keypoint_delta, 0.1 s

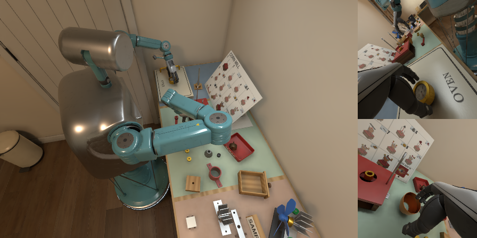R 46 758 515, 0 100 0, 98 0 -21, 72, tips 15 3 124, 21 90 125, 4 90 126. L -77 827 963, 1 100 0, -50 0 87, 71, tips 15 -4 125, 21 -89 125, 4 -89 126. Base. Camera 1666, -3 81 59, 100 4 0

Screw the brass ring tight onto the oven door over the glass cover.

R500500500504500499495500501t500500500i500500500m500500500 L494471497t500500500i500500500m500499500 B500500500
